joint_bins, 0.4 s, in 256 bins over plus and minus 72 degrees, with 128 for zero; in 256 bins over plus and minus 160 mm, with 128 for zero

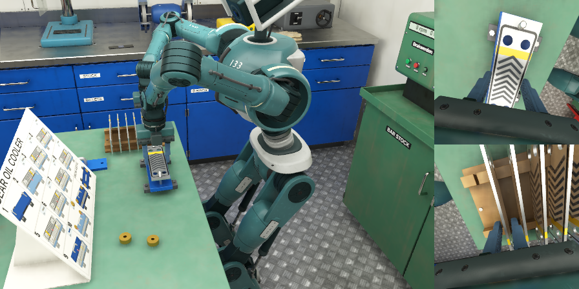R joints 102 58 -116 126 -94 73 -23, 358 -228 41, 0 0 -100, 100 -1 0, 18. L joints 120 13 -131 114 -71 50 -7, 369 54 56, 1 0 -100, -100 1 -1, 55. Torso joints 380. Base. Camera 457 1102 750, -22 -82 -52, -97 25 2

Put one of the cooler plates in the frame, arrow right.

128 128 128 128 128 128 128 43 122 127 127 127 122 127 131 114 128 128 128 128
